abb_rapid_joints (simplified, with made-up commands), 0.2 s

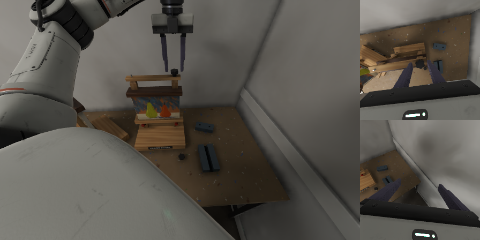R joints 15 137 49 136 -50 70 -111, 315 -179 1242, 64 0 -77, 0 -100 0, 128. L joints 123 53 -101 74 -75 110 -116, 491 395 1152, 0 0 -100, 68 -73 0, 50. Torso joints 376. Base. Head 41 45. Camera 132 54 1347, 53 46 -71, 65 -76 0
T_ROB_R: MoveAbsJ [15.3,137.2,49.4,135.9,-50.0,70.0,-111.1], v10, fine, tool0;
T_ROB_R: g_MoveTo 128.0;
T_ROB_L: MoveAbsJ [122.6,53.3,-101.4,73.7,-75.4,109.6,-115.8], v10, fine, tool0;
T_ROB_L: g_MoveTo 50.3;
Set_torso [375.9];
Set_base [0.0,0.0,0.0];
Set_head [40.9,45.0];

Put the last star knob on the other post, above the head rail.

T_ROB_R: MoveAbsJ [15.3,137.3,49.5,136.1,-50.0,69.9,-111.0], v10, fine, tool0;
T_ROB_L: MoveAbsJ [127.8,54.8,-103.9,76.3,-73.2,106.6,-111.8], v150, fine, tool0;
Set_torso [376.9];
